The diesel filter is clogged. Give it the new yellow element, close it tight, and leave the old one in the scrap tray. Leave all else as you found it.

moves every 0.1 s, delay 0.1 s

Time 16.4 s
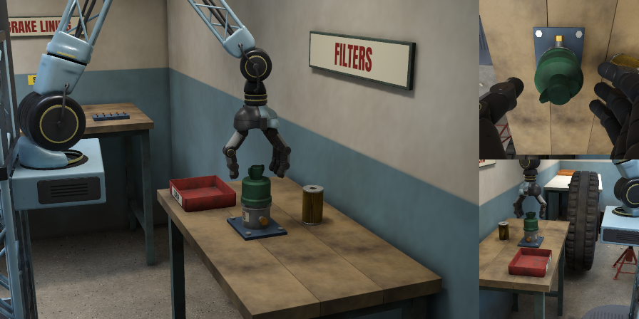C516 R509619635500600501595500531097t500439676i530558678m500560678r470558678e431464632

R500527500i500494500m500495500r500494500
R500516500t500502500i500495500m500495500r500495500
R500506500t500502500i500495500m500495500r500495500
Rt500504500i500495500m500495500r500495500
Rt500505500i500495500m500495500r500495500
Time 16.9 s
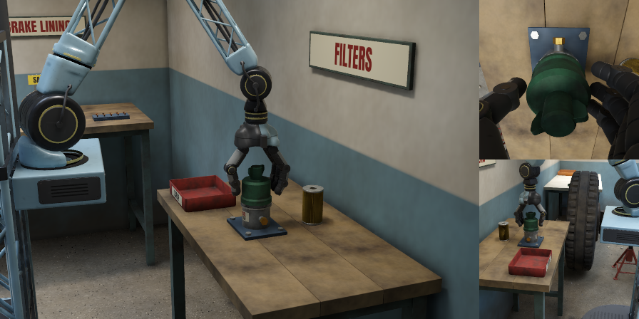C516 R509630635499600501595500530086t500443676i530550678m500552678r470550678e439468634

Rt500505500i500495500m500495500r500495500
Rt500505500i500495500m500495500r500495500
Rt500505500i500495500m500499500r500495500
Rt500505500i500495500m500501500r500495500
Rt500500501i500495500r500495500
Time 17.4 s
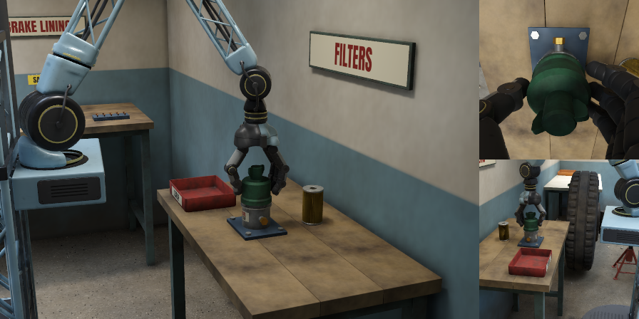C516 R509630635500600501595500530076t500449676i530543678m500548678r470543678e439468634

Rt500499500i500495500r500495500
Ri500495500r500495500
Ri500495500r500495500
Ri500495500r500501500
Rt500507500i500498500m500497500r500497500
Rt500518497i500493498m500491499r500492498
Rt500528495i500487497m500486498r500486497
